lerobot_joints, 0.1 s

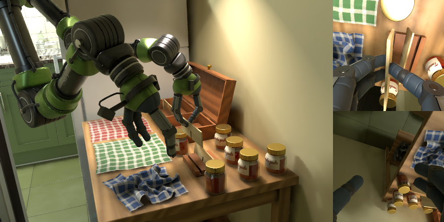R joints 59 15 114 8 -87 -167, 385 -622 243, 23 12 -97, -45 89 0, 72, tips 0 -45 145, 12 44 147, -12 44 147. L joints -48 46 47 -24 -66 -121, 559 -285 143, -9 -15 -99, 99 5 -10, 0, tips 0 7 144, 12 -8 146, -12 -8 146. Torso joints 686. Base. Camera 267 -1223 522, 22 92 -33, 96 -26 -7
{"right_j1.pos": 58.7, "right_j2.pos": 14.7, "right_j3.pos": 114.2, "right_j4.pos": 8.4, "right_j5.pos": -87.2, "right_j6.pos": -167.3, "right_grip.pos": 57, "right_thumb_x.pos": 0.0, "right_thumb_y.pos": -45.1, "right_thumb_z.pos": 145.3, "right_index_x.pos": 11.5, "right_index_y.pos": 44.5, "right_index_z.pos": 146.7, "right_middle_x.pos": -11.5, "right_middle_y.pos": 44.5, "right_middle_z.pos": 146.7, "left_j1.pos": -48.0, "left_j2.pos": 45.6, "left_j3.pos": 47.1, "left_j4.pos": -23.9, "left_j5.pos": -66.2, "left_j6.pos": -121.0, "left_grip.pos": 0, "left_thumb_x.pos": 0.0, "left_thumb_y.pos": 6.7, "left_thumb_z.pos": 144.1, "left_index_x.pos": 11.5, "left_index_y.pos": -8.1, "left_index_z.pos": 145.7, "left_middle_x.pos": -11.5, "left_middle_y.pos": -7.6, "left_middle_z.pos": 146.1, "t1.pos": 686.5, "forward.pos": 0.0, "left.pos": 0.0, "turn_left.pos": 0.0}

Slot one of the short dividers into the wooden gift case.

{"right_j1.pos": 58.7, "right_j2.pos": 14.7, "right_j3.pos": 114.3, "right_j4.pos": 8.5, "right_j5.pos": -87.2, "right_j6.pos": -167.3, "right_grip.pos": 57, "right_thumb_x.pos": 0.0, "right_thumb_y.pos": -44.7, "right_thumb_z.pos": 145.4, "right_index_x.pos": 11.5, "right_index_y.pos": 45.1, "right_index_z.pos": 146.3, "right_middle_x.pos": -11.5, "right_middle_y.pos": 45.1, "right_middle_z.pos": 146.3, "left_j1.pos": -46.2, "left_j2.pos": 39.2, "left_j3.pos": 58.7, "left_j4.pos": -25.4, "left_j5.pos": -72.8, "left_j6.pos": -117.8, "left_grip.pos": 0, "left_thumb_x.pos": 0.0, "left_thumb_y.pos": -18.3, "left_thumb_z.pos": 128.1, "left_index_x.pos": 11.5, "left_index_y.pos": 12.6, "left_index_z.pos": 135.2, "left_middle_x.pos": -11.5, "left_middle_y.pos": 15.3, "left_middle_z.pos": 133.3, "t1.pos": 686.5, "forward.pos": 0.0, "left.pos": 0.0, "turn_left.pos": 0.0}
